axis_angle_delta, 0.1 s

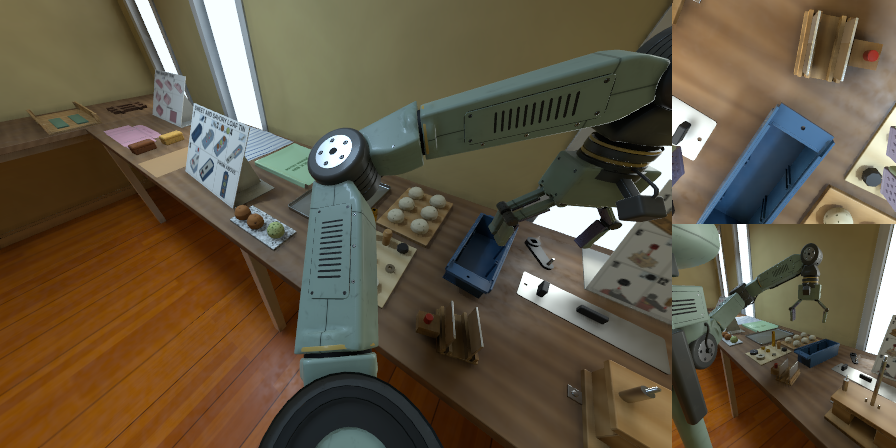R 545 -289 254, 0 0 -100, 0 100 0, 120. Base. Camera 239 12 533, 73 10 -68, 14 -99 0

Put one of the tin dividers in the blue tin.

position: -0.1 0.0 0.0; rotation: 0.58 -0.81 0.05 0.2
base: 1.4 0.7 1.3
